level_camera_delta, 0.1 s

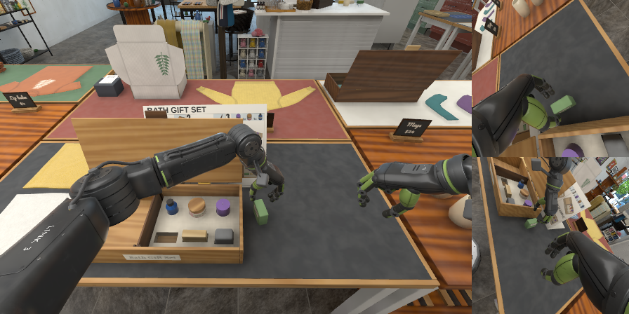R 308 406 275, -1 100 1, -70 -1 71, 30, tips 15 24 124, 24 70 126, 6 69 125, -10 40 66, -21 39 59. L 79 529 391, -21 98 -6, -94 -22 -24, 45, tips 15 -17 124, 24 -76 125, 6 -77 125, -10 -40 66, -22 -39 59. Base. Head 0 43. Camera 638, 0 68 73, 100 0 0

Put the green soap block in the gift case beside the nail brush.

R500500500500500500501t500499500i500500500m500500500r500500500l500501499 L499503500500500500505t500504500i500496500m500496500r500500500l500500499 B500500500
